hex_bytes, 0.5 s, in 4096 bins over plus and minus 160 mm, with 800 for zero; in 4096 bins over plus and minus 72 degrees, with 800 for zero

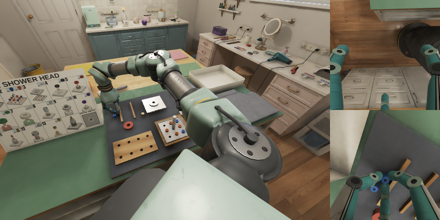R -282 511 503, 0 100 0, 95 0 32, 14, tips 0 -14 148, 13 8 148, -13 8 148. L -488 288 -141, 0 100 0, 63 0 77, 142, tips 0 82 147, 71 -41 147, -71 -41 147. Base. Head -51 45. Camera 549, 0 71 71, 100 0 0

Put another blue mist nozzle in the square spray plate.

66A9F77027FC800655FFF8008617D47887BD7BC86D7B57BC800800800800800800000800800800800800800800800800800800800800800
